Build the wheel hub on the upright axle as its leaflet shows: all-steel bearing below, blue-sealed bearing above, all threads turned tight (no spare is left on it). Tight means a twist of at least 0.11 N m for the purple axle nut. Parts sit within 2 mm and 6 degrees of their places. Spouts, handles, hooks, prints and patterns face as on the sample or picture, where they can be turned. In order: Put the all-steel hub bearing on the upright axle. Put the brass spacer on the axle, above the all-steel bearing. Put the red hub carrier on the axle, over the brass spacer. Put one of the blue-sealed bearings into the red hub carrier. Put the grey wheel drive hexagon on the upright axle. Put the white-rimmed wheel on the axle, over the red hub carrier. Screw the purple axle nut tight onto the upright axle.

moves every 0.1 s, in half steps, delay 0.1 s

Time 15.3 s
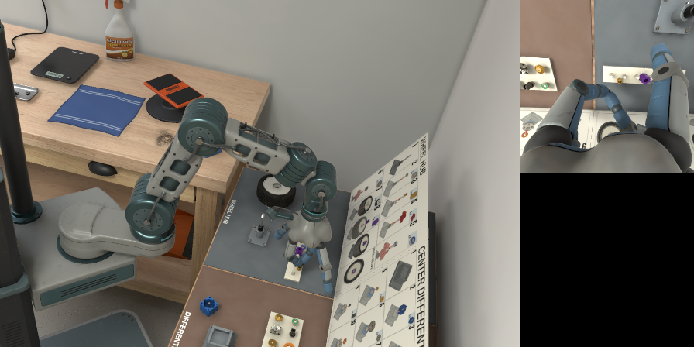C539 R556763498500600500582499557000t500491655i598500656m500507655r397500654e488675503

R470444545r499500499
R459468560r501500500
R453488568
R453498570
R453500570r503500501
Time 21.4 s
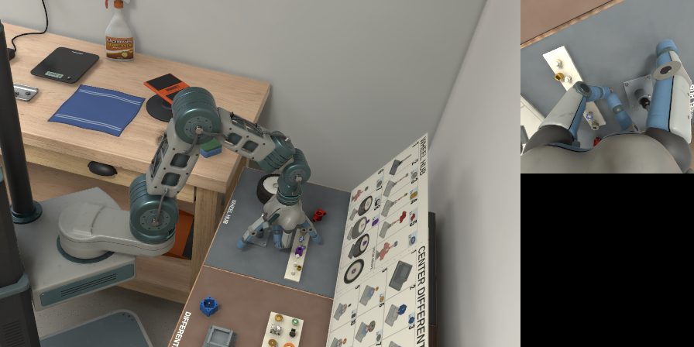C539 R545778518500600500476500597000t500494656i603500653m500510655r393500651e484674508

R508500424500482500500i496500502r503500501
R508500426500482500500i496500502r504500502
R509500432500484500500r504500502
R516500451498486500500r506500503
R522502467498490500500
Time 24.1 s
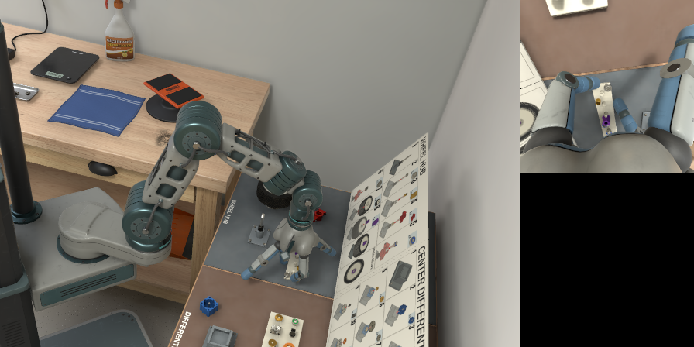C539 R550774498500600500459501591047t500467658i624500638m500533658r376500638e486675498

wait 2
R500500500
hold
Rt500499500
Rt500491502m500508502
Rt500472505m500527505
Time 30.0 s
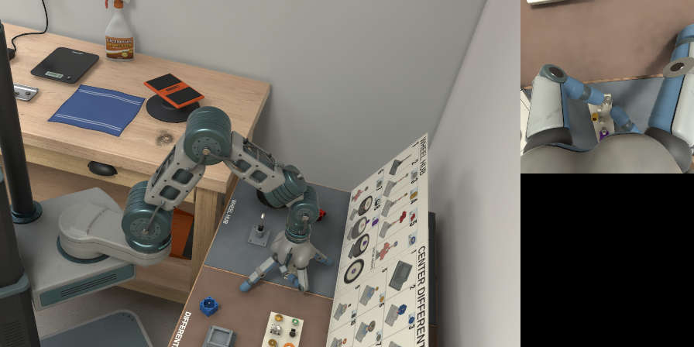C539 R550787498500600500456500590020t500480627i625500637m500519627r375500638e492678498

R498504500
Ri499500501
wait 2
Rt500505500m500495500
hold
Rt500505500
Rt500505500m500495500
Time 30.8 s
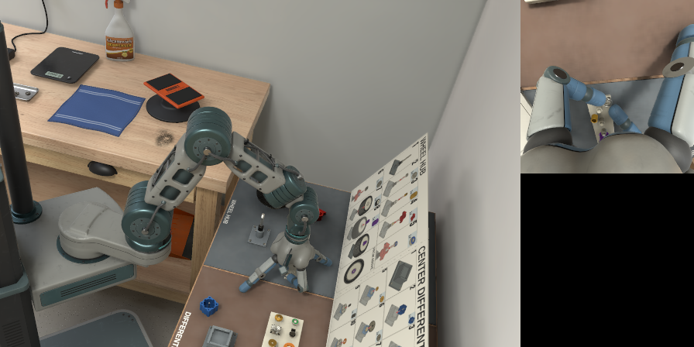C539 R550787498500600500456500590011t500485627i625500637m500515627r375500637e492678498

Rt500505500m500495500
Rt500505500m500495500
Rt500500499i498500501m500499499r501500501
Rt500501497i495500505m500497496r504500503
Ri493500506r507500506
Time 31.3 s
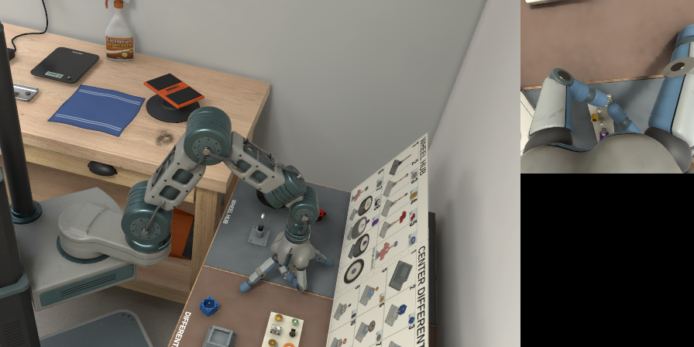C539 R550787498500600500456500590008t500487627i624500638m500513628r376500638e492678498

Rt500502498m500496497
Rt500503498
hold
hold
R500498500
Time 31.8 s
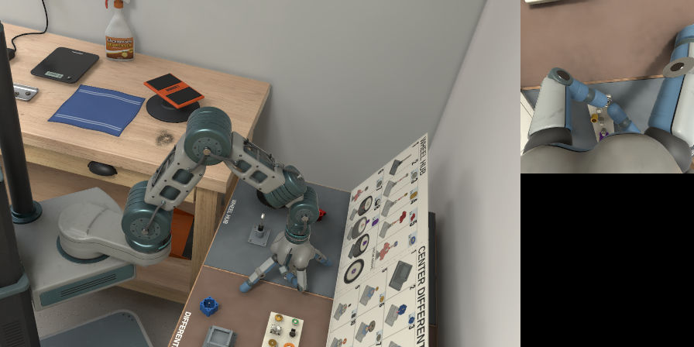C539 R550787498500600500456500590007t500487627i624500638m500513628r376500638e492678498

R500490500
R500484500
R500480500i493500505m500495496r507500505
R500478500i493500505r507500505
R500478500i493500505r507500505
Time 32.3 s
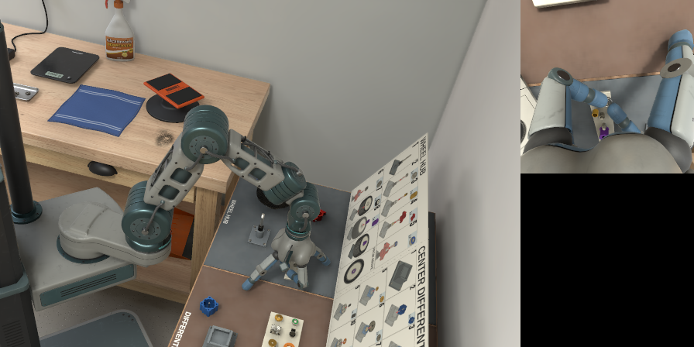C539 R550783498500600500456500590007t500487627i615500645m500513628r385500645e490677498

R500484500i493500505r507500505
Ri493500505r507500505
Rt500502499i493500504r507500504
Ri493500504r507500504
Ri492500504r508500504
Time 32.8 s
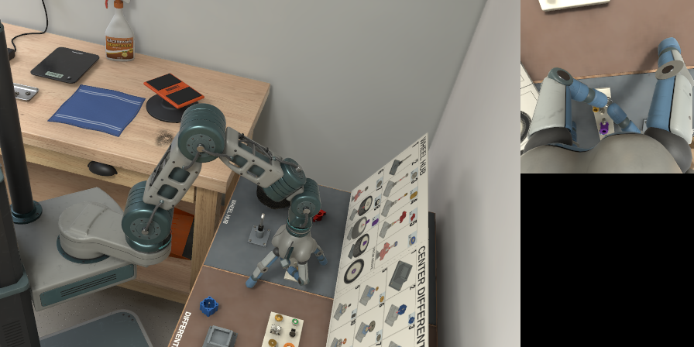C539 R550781498500600500456500590007t500487628i605500652m500513628r395500652e489677498

R500492500i493500504r508500504
R500478500500504500500
R500456500500508500500
R500438502500512500500
R496428510500518500500
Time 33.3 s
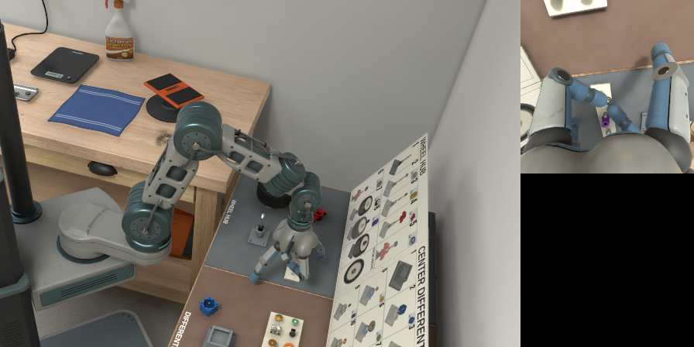C539 R550772498500600500461500592007t500487628i598500656m500513628r402500656e485675498

R489426523500524502500
R478438539500532502500
R471458557500538502500
R465480568500540500500
R462494574500540500500
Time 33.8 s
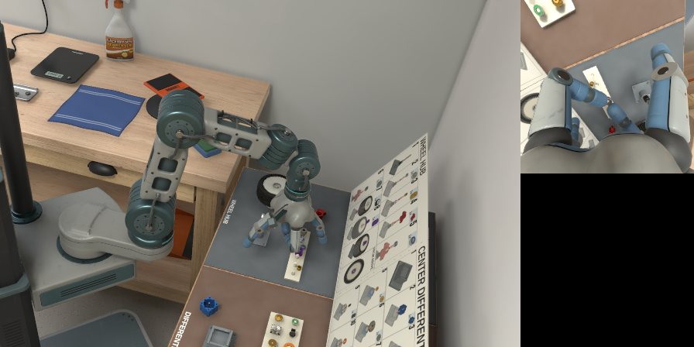C539 R544759510500600500490500599007t500487628i598500656m500513628r402500656e475672504

R460500576500540502500
R460502576500540502500
R463502572500538502500
R467504564500534500500
R476510547502528500500
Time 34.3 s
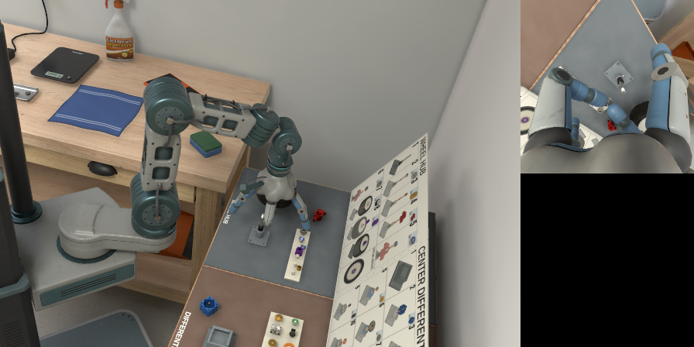C539 R534759529500600499525501597007t500487628i598500656m500513628r402500656e468671512

R487518527502520500500
R496518510502512500500
R498510504
hold
hold
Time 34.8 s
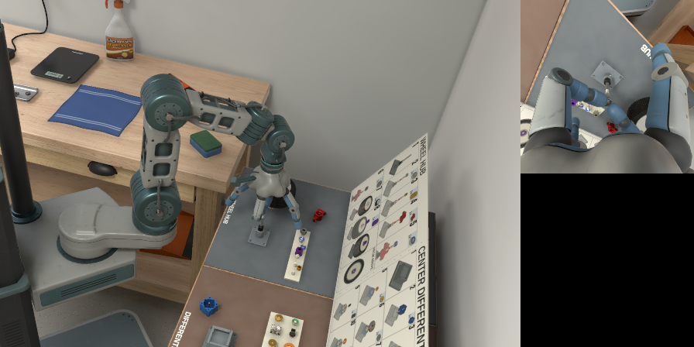C539 R532762533500600500534500594007t500487628i598500656m500513628r402500656e468671514

R500500498
hold
hold
R500508500
R500518500
R500520500
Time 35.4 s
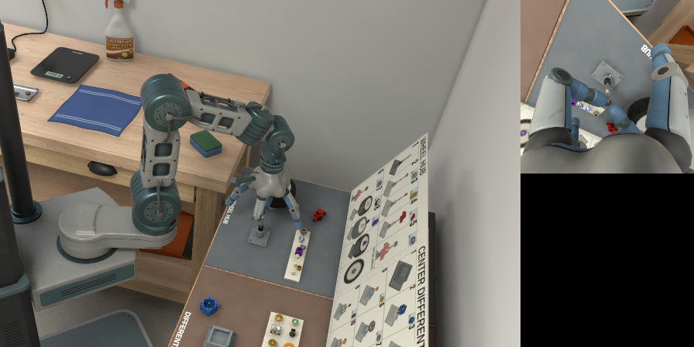C539 R532763532500600500534499594007t500487628i598500656m500513628r402500656e468671514

R500516500498502500500
R500510500498514500500
R500504500500526500500
R500502500500532500500
R500504500500534500500
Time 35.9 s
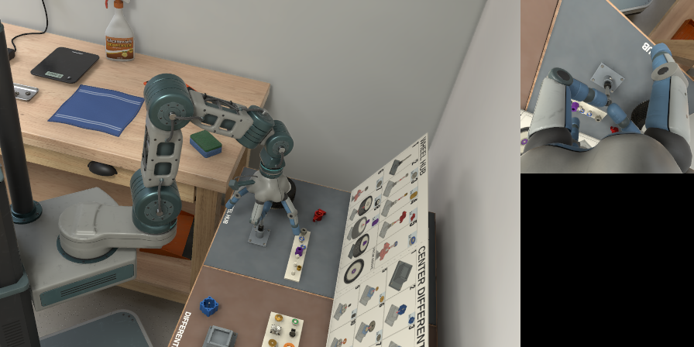C539 R532766532500600500546500589007t500487628i598500656m500513628r402500656e469671515

R500504500500534500500
R500504498500532500500
R500504498500532500500
R502506500500532500500
R502504500500520500500
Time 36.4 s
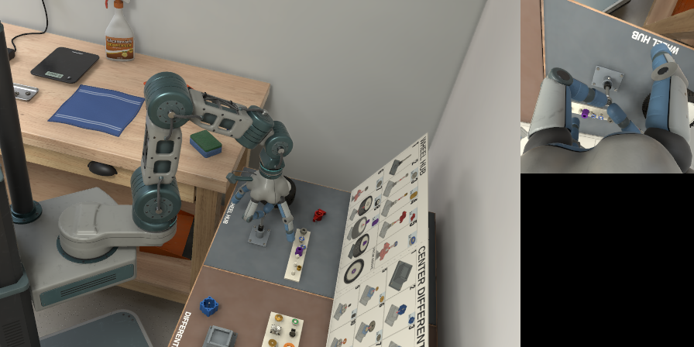C539 R532767532500600500570500571007t500487628i598500656m500513627r402500656e469671517

R500502498
hold
hold
R500510498500502502500
R500518498500506500500t500503497i499500500m500497497
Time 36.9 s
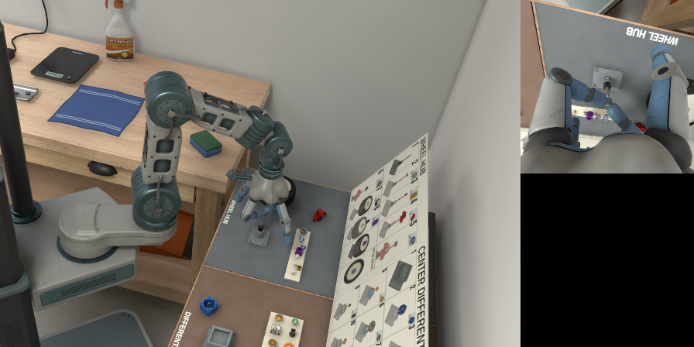C539 R532768532500600500575500567007t500487628i598500656m500513627r402500656e469671517

R500524498500508500500
R500526500500508500500
R500528500502508500500
R500528500502508500500
R500524500500506500500
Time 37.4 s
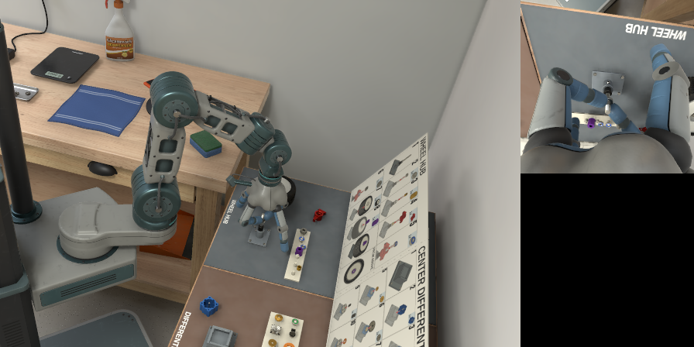C539 R532774532500600500579500561008t500487627i597500656m500514627r402500656e472671518

R500522500500504500500
R500516500500502500500
R500512500
hold
hold
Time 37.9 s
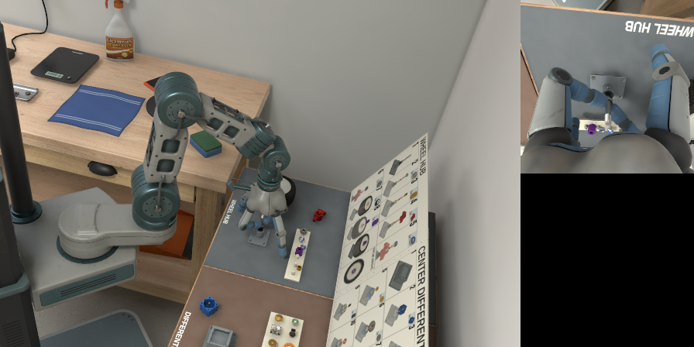C539 R532777532500600500581500559008t500487626i597500656m500514626r402500656e474672519

hold
R500504500t500501500m500498500
R500502500t500500501m500500501
R500500500t500498500m500502500
R502494500t500496500m500504500
R502480500
R500462500t500497500i509500496m500502500r491500496
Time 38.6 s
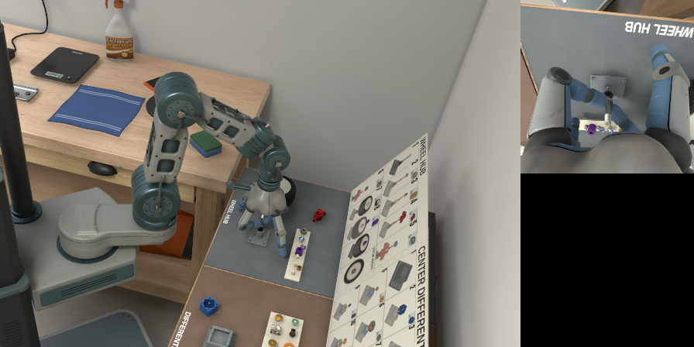C539 R533776532500600500581500559013t500485626i597500656m500516626r402500656e473672518

R500438498t500498501i515500492m500501501r483500490
R506424492500504500500i515500491r482500489
R532444465500516500500i514500490r483500488
R557474439500528502500i513500490r488500491
R574498421500534502500r492500493
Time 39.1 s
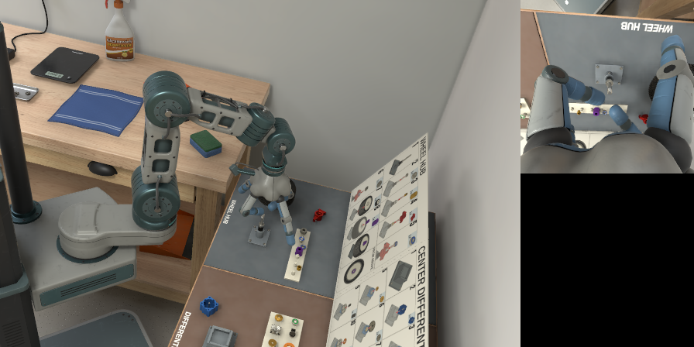C539 R536762528500600500585500553017t500482627i614500646m500518627r382500644e472671516

R578508416500536500500i507500495
R574518417500536500500i504500496
R570530423500534498500
R553550444498524498500r499500499
R532562465498516498500
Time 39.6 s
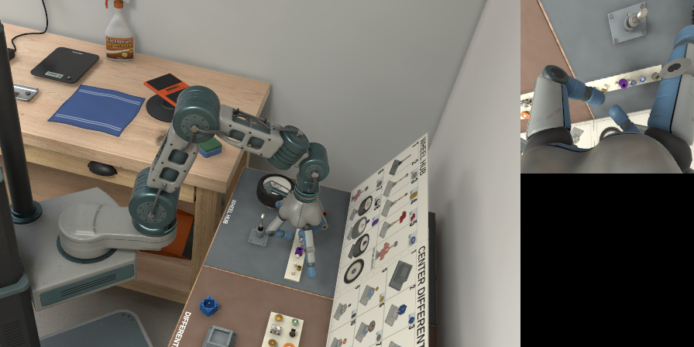C539 R555767507499600501597501524017t500482627i624500638m500518627r377500639e490676509

R515558487
R504542496
R500520500
hold
hold
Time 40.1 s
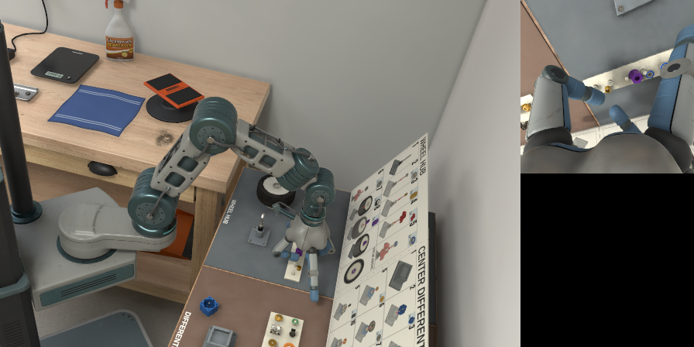C539 R558777504500600500598500520017t500482627i624500638m500518627r376500638e495679508

R498516502500502500500
R498530502500504500500
R500532500500504500500
R500524500
R500522500500502500500
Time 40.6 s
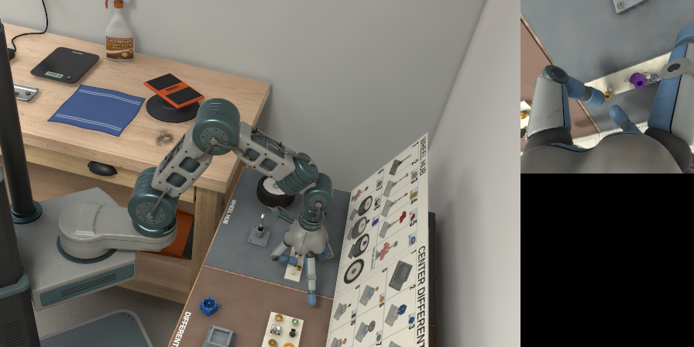C539 R558783504500600500598500518017t500482627i624500638m500518627r376500638e497680508

R500520500
R500518500
R500516500
R500510500
R500506500i501500499
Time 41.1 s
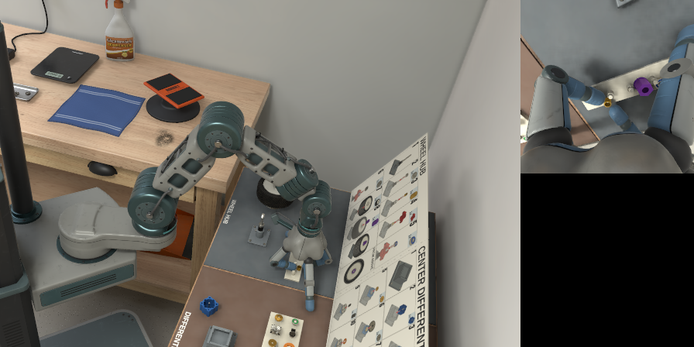C539 R558787504500600500599500517017t500482627i625500637m500518627r375500637e499681508

hold
hold
Rt500505500i499500501m500495500
hold
Rt500505500m500495500
Rt500505500m500495500
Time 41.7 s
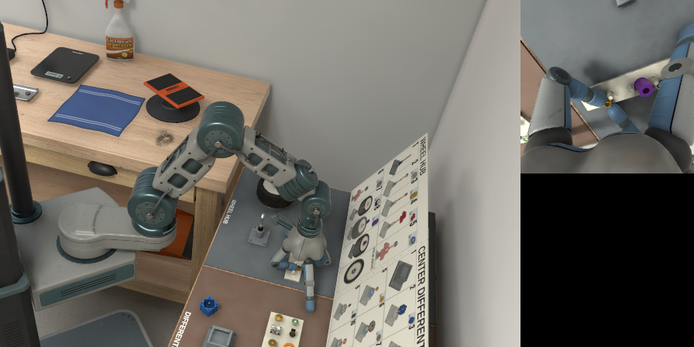C539 R558787504500600500599500517009t500486628i625500637m500514628r375500637e499681508

Rt500501499i498500502m500499498r501500501
Rt500501498i495500505m500497497r505500504
Ri493500507m500497496r507500507
Rt500503498m500496497r506500506
Ri493500507
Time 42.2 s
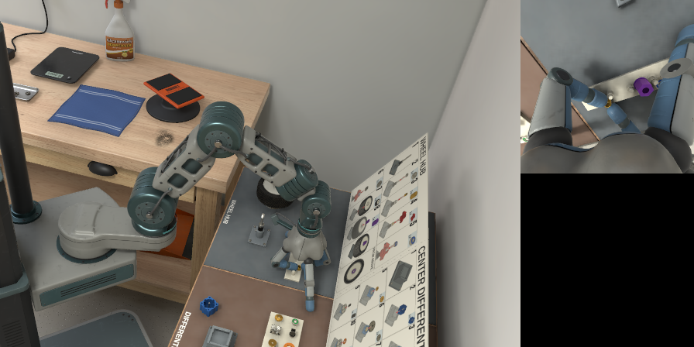C539 R558787505500600500599500517007t500487627i624500638m500513627r376500638e499681508

Rr507500506
hold
R500506500
R500500500
R500494500
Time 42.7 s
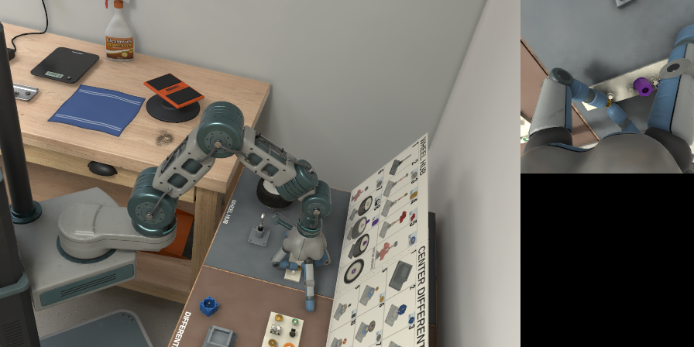C539 R558787505500600500599500517007t500488627i623500639m500513627r376500638e499681508

R500488500i492500506
R500484500i492500506r507500506
R500480500i493500505r507500505
R500478500i493500505r507500505
Ri493500505r507500505
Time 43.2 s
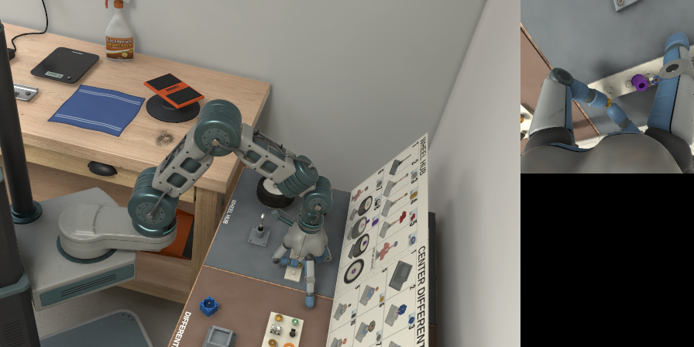C539 R558782505500600500599500517007t500488627i613500647m500513627r386500646e497680508

Ri493500505r507500505
R500500500i493500504r507500505
hold
hold
R500482500i497500501r500500499
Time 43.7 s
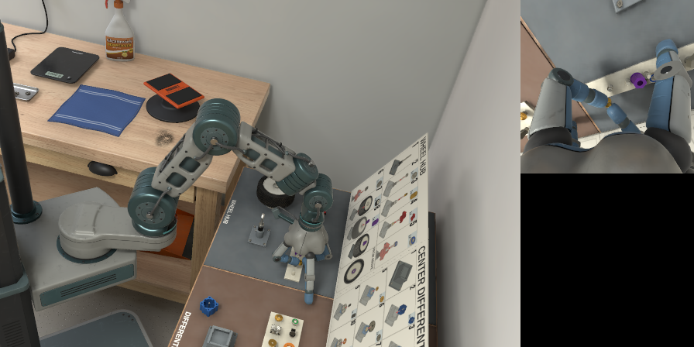C539 R558782504500600500599500517007t500488627i604500653m500513627r394500652e496680508

R500460500
R500436500
R496420504r504500502
R483416519500496500500
R464426538500494500500
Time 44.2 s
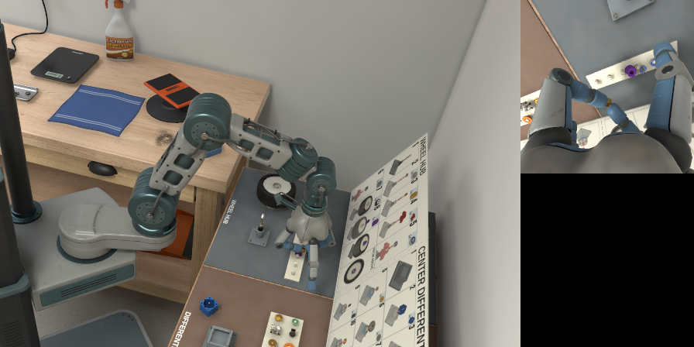C539 R557765506500600500598500518007t500488627i602500653m500513627r396500653e489676510

R447452558500492500500
R435480569500490502500
R430498577500488502500
R432502577500488502500
R437504567500490500500
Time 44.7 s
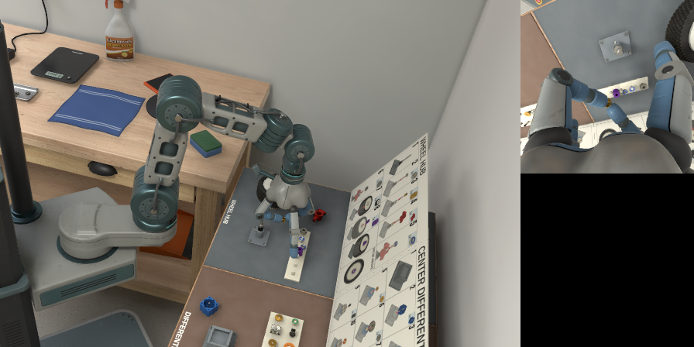C539 R541759524500600500596500527007t500488627i602500653m500513627r398500654e472671517

R445508555500492502500e460496508
R464516538502494502500
R483522519
R494518506
hold
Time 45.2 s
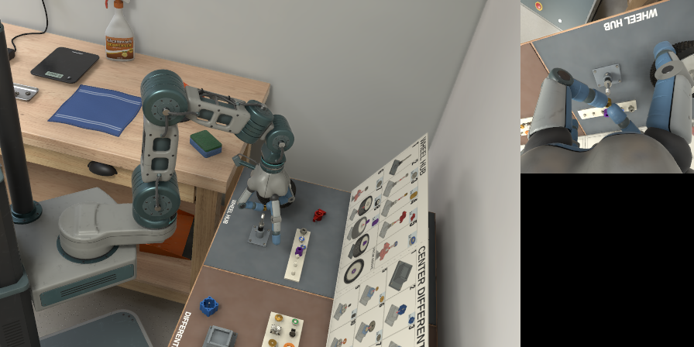C539 R532763532500600500595500531007t500488627i602500653m500513627r398500654e467671518

R500500500500500500500
hold
hold
R500508498
R500514498
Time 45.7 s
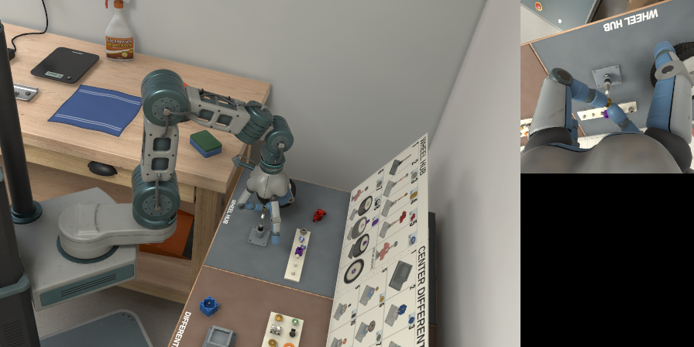C539 R532763532500600500595500531007t500488627i602500653m500513627r398500654e467671518

R502516500
R502512500500498500500
R500510500500488500500
R500506500500478500500
R500504500500472500500
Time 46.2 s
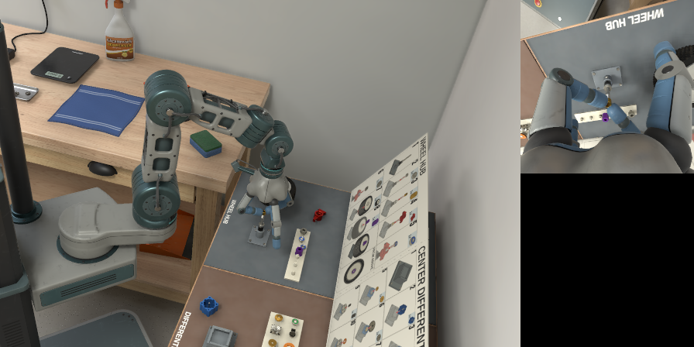C539 R532766532500600500592500539007t500488627i602500653m500513627r398500654e468671518

R500504500500472500500
R500504500500472500500
R500504500500472500500
R500502500500472500500
R500502500500474500500
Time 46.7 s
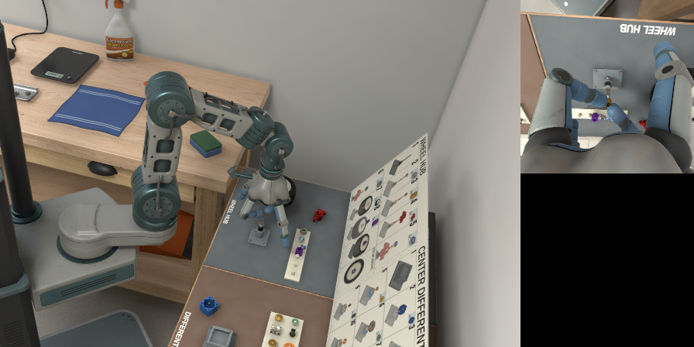C539 R532767532500600500579500561007t500488627i602500653m500513627r398500654e469671517

R500502500500482500500
hold
hold
hold
R500508500500498500500
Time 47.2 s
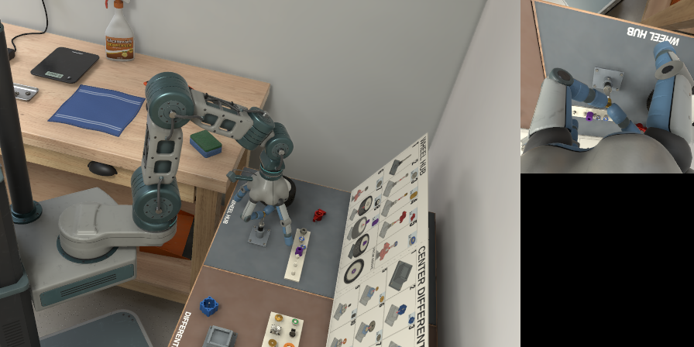C539 R532768532500600500574500567007t500488627i602500653m500513627r398500654e470671516

R500518500500496500500
R500524500500494500500
R500526500500492500500
R500524500500494500500
R500520500500494500500
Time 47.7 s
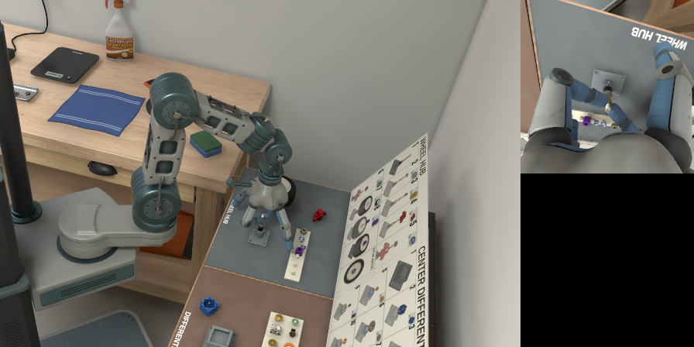C539 R532774532500600500570500571007t500488627i602500653m500513627r398500654e473672517

R500516500
R500512500
R500506500
hold
hold
Rt500501499m500498499
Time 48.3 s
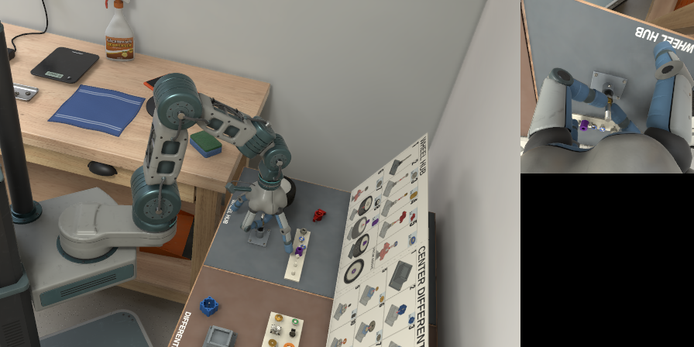C539 R532776532500600500569500572009t500487628i602500653m500514627r398500654e474672517

Rt500500501m500501500
R500500500t500498500m500502500
Rt500496500m500504500
Rt500488500i506500497m500510500r494500496
Rt500483500i514500492m500517500r487500492
Rt500487500i516500490m500512500r486500491
Rt500494500i515500489r488500492
Ri510500492r490500492
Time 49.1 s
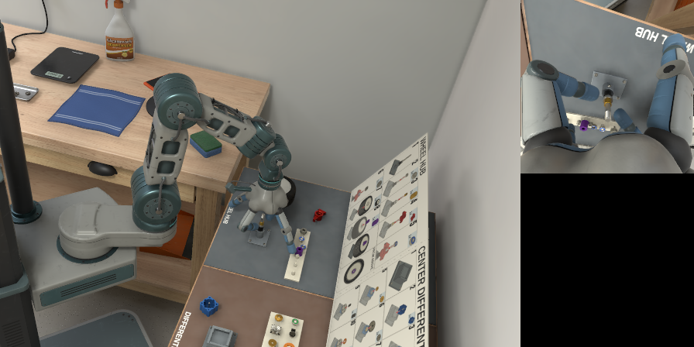C539 R532776532500600500569500572040t500470628i617500644m500529627r385500645e474672517

Ri507500494r492500493
Rr494500495
R500498500
R500490500
R500476500i501500499
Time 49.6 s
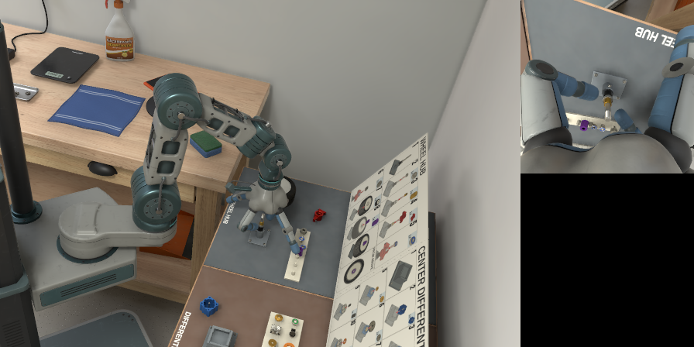C539 R532775532500600500569500572040t500470628i623500639m500529627r376500638e473672517

R500458500
R500440500
R500432500
R500432500
R500444500
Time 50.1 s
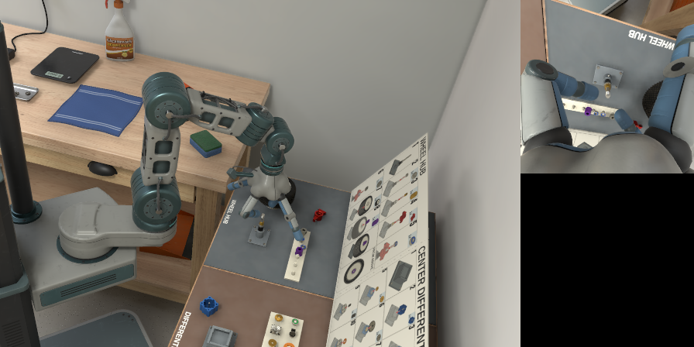C539 R532760532500600500569500572040t500470628i624500638m500529627r376500638e467671515

R500458500
R500476500
R500490500
hold
hold
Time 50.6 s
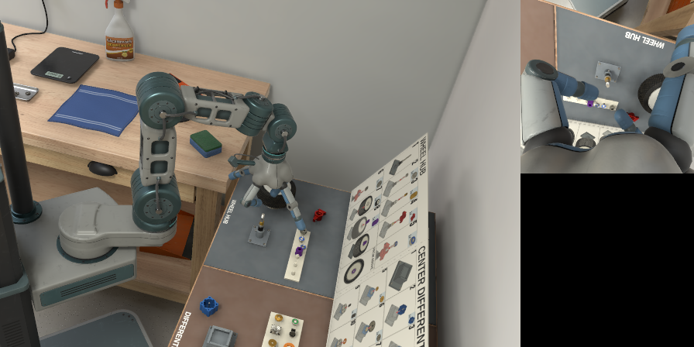C539 R532754532500600500569500572040t500470628i624500638m500529627r376500638e465671515

Rm500500501
Rt500493510i496500504m500507510r504500503
Rt500476525i486500511m500526526r513500511
Rt500457529i476500516m500549530r523500516
Rt500447519i474500516m500556520r526500516
Ri481500511m500541507
Rt500481500i489500505m500522499r511500505
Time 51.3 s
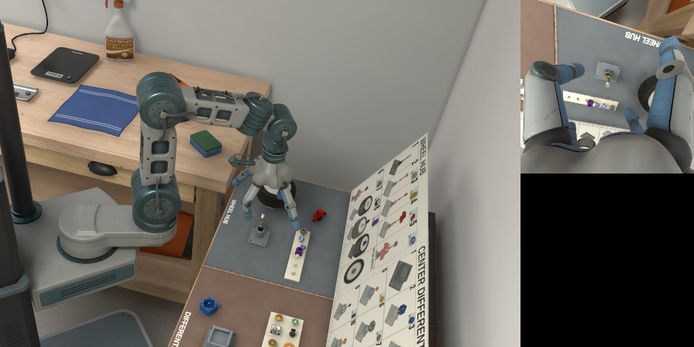C539 R532754532500600500569500572141t500420659i601500654m500580659r399500654e465671515

Rt500492499
hold
R502500502t500504499i494500500m500494499r507500500
R514502509t500511500i488500500m500488500r513500500
R527502515500498500500t500511500i488500500m500488500
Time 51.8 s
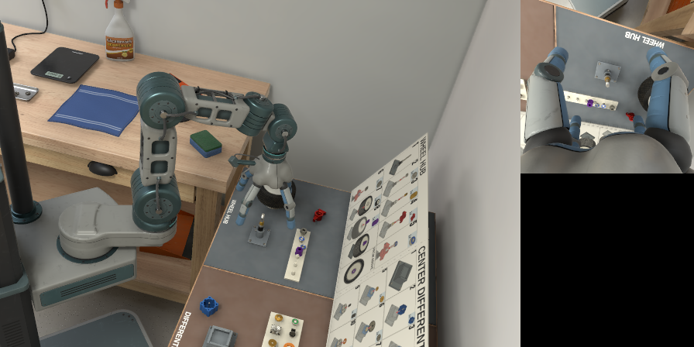C539 R533754533500600500569500572156t500413658i588500658m500588658r412500658e466671515

R535504520500496500500t500511500i489500500m500489500r511500500
R539504520500494500500t500511500i489500500m500489500r511500500
R539502522500494498500t500511500i489500500m500489500r511500500
R539502522500494498500t500511500i489500500m500489500r511500500
R539504522t500511500i489500500m500489500r511500500
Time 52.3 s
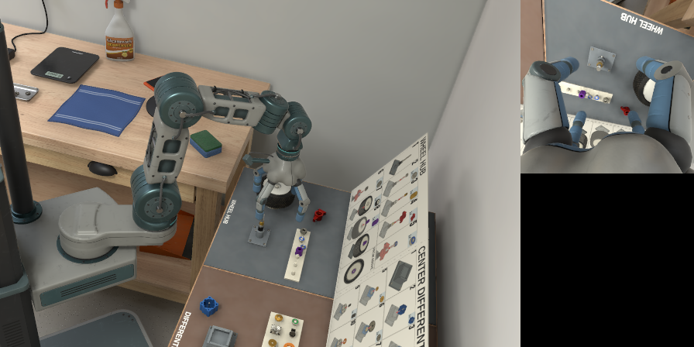C539 R543755538500600500566500575122t500430658i571500658m500571658r428500658e476672519

R541504522500496500500t500511500i489500500m500489500r511500500
R541504522500494500500t500511500i489500500m500489500r511500500
R539504522t500511500i489500500m500489500r511500500
R539502522502496498500t500511500i489500500m500489500r512500500
R539502522502496498500t500512500i488500500m500488500r512500500
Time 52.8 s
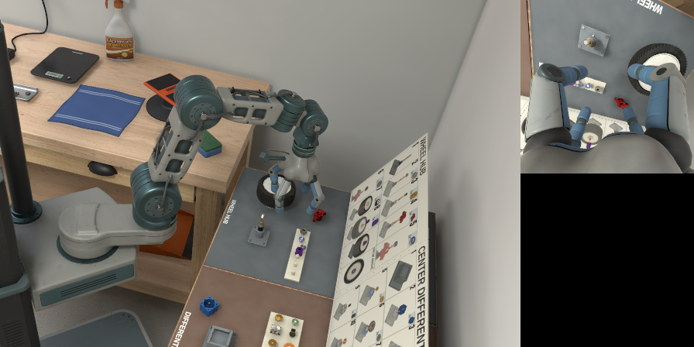C539 R554756544499600500563501578089t500447658i556500658m500555658r444500658e487676524

R539504522500494498500t500511500i488500500m500488500r512500500
R539504524500494500500t500506500i489500500m500494500r510500500
R539504524500494500500t500504500i494500500m500494500r506500500
R539504522500496498500t500504499i496500499m500495499r504500499
R539506520500496498500t500509497i488500496m500486496r512500496
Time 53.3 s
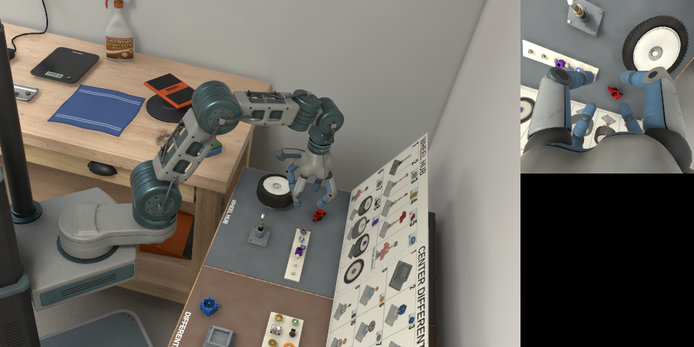C539 R564757550499600500559501581067t500458658i543500658m500544658r457500658e496681528

R539508520500496498500t500500499i499500500m500498500r501500500
R537514520500496500500
R533522520500496500500
R529530517500496498500t500498501
R523534513500496498500i501500500m500501500
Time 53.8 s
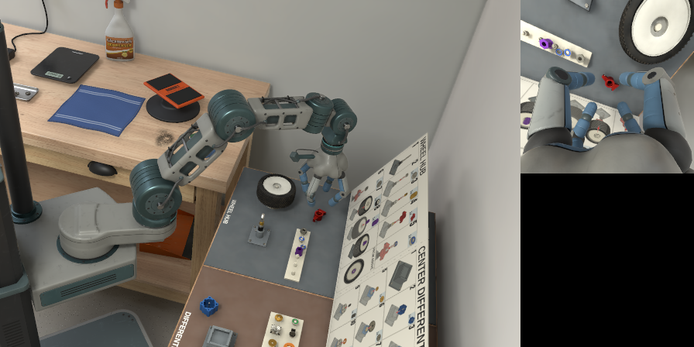C539 R573762555500600500556501583064t500458657i541500658m500541658r458500658e505689533

R516538509
R510542504
R504540502
R502534500
R500518500
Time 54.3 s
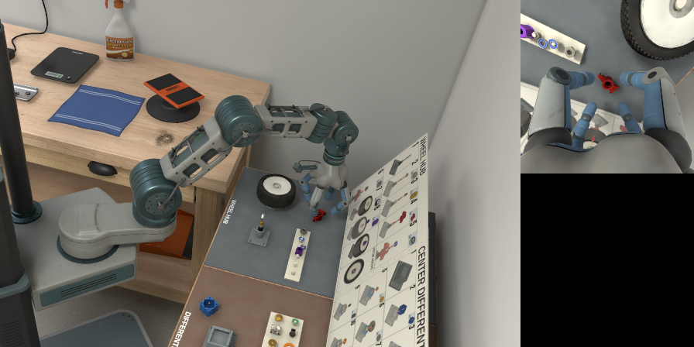C539 R576772557500600500555500584065t500458657i542500658m500541658r458500658e509692534

hold
hold
R500500500
hold
R500504498500504500500
R502512496502514500500
